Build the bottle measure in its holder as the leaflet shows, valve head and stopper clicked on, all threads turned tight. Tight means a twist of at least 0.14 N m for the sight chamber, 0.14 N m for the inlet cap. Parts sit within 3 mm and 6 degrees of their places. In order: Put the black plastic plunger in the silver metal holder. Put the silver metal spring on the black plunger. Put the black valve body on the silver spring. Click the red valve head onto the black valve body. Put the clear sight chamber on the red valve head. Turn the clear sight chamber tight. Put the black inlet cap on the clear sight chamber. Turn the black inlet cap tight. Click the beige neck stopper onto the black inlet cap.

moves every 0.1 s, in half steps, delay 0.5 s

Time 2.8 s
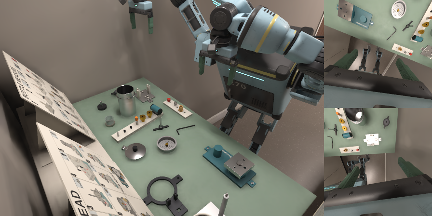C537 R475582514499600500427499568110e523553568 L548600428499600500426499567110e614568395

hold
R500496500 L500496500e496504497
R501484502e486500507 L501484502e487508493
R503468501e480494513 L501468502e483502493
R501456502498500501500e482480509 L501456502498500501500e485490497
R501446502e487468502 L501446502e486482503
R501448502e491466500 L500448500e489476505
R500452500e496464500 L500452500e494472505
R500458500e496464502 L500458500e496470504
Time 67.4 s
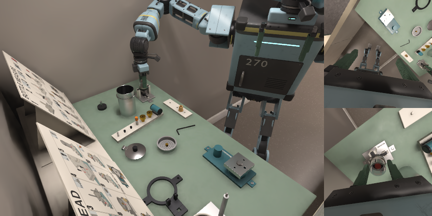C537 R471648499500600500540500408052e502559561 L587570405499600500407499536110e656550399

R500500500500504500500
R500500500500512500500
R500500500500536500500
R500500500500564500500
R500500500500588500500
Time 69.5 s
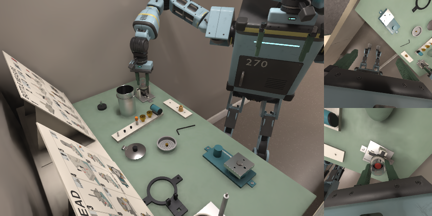C537 R471648499499600500405500532039e502553557 L587570405499600500407499536110e656550399

R501500502500604500500
R501500502500606500500
R500500500500602500500
R498500501500588500500
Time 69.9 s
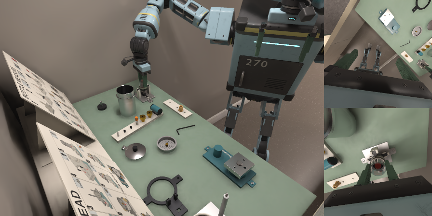C537 R471648499499600500457500590039e502550555 L587570405499600500407499536110e656550399

R498500501500572500500
R498500501501552502500
R498500501501532502500
R498500501500518500500
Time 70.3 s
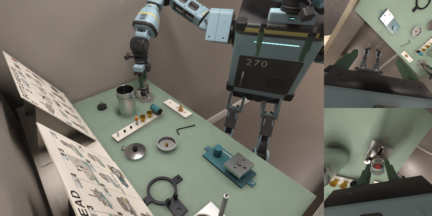C537 R471648499500600499535501594039e503546552 L587570405499600500407499536110e656550399

hold
hold
R498500501501500502521
hold
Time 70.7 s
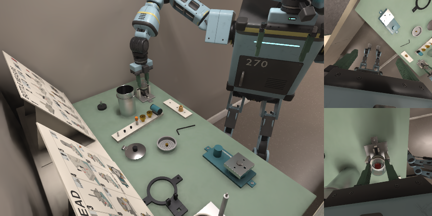C537 R471648499500600499579501562039e503544549 L587570405499600500407499536110e656550399

hold
hold
hold
hold
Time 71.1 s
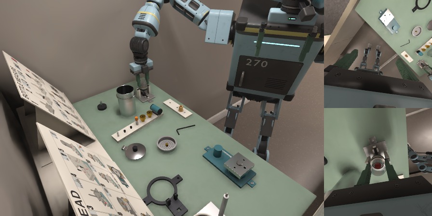C537 R471648499500600499583500556039e503543548 L587570405499600500407499536110e656550399

R500478500
R498454501500500500504
R489444501499496498500
R477450503499488498500
R445468503500470500500
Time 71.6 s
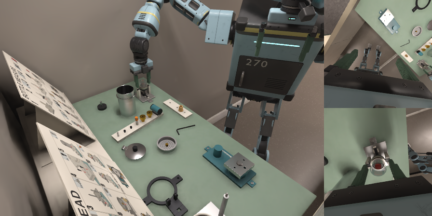C537 R471648499499600500583501556060e503543548 L587570405499600500407499536110e656550399

R418490501500452500500
R405510494500436500500
R403520486500424500500
R407526476500418500500
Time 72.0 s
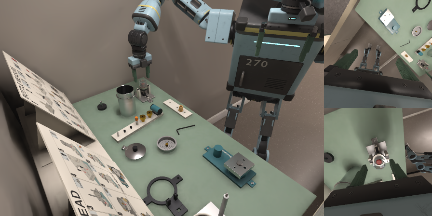C537 R469638499500600499582501558064e506540550 L587570405499600500407499536110e656550399

R413530466501418502500
R426528461501428502500
R442524460501438502500
R449520461499444503500
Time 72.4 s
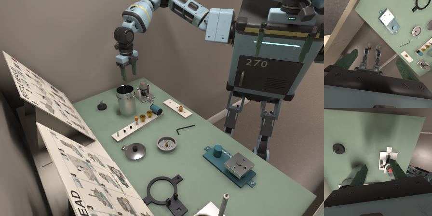C537 R452637499500600499553501585064e501549551 L587570405499600500407499536110e656550399

R452520459499444503500e482638446
R456520457501444502500e488622423
R461516450501442502500
R468514451501440502500
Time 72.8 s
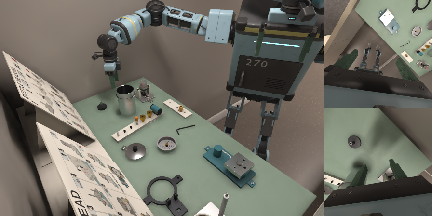C537 R434642492500600499498501600064e490569544 L587570405499600500407499536110e656550399

R473510455502442504500
R477506464502456504500
R483504475501472502500
R489502488
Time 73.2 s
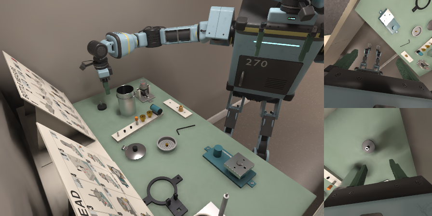C537 R424647483501600499457501590064e486596532 L587570405499600500407499536110e656550399

R496500496
hold
hold
R497510504
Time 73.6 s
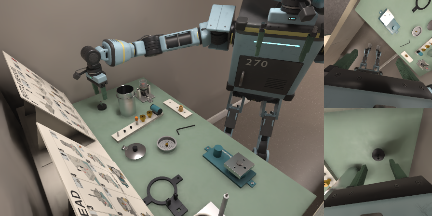C537 R419649475500600500427501569064e485602515 L587570405499600500407499536110e656550399

R496522504
R497528504
R499530503
R500540500
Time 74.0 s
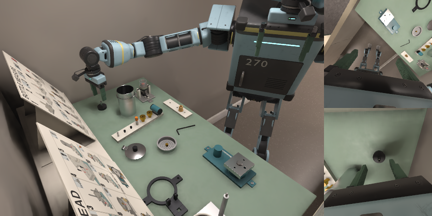C537 R418649474500600500425500566064e485602511 L587570405499600500407499536110e656550399

R500550500
R500546500
R500530500
R500516500
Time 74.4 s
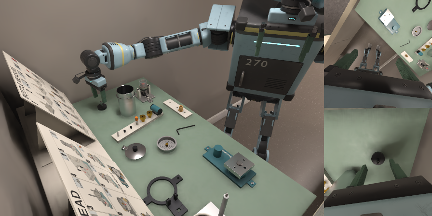C537 R418654475500600500425500566064e486603511 L587570405499600500407499536110e656550399

R500510500
hold
hold
R500500500500500500474
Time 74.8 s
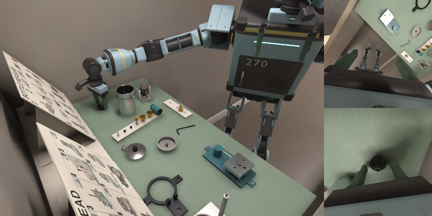C537 R418663475500600500425500566064e486606510 L587570405499600500407499536110e656550399

hold
hold
hold
hold
